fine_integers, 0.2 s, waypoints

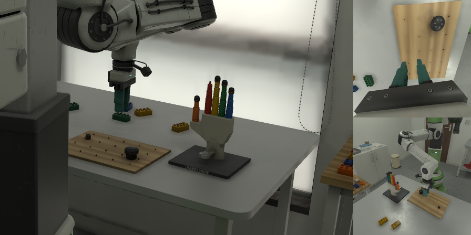R 857 37 136, -1 1 -100, -98 20 1, 27. Base. Camera -857 -366 651, 95 12 -29, 15 -99 6
85731,3677,13564,19843,-24346,-111,2681,0,0,0

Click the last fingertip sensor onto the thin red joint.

86065,8094,10223,20367,-23905,-113,2681,5,6,1
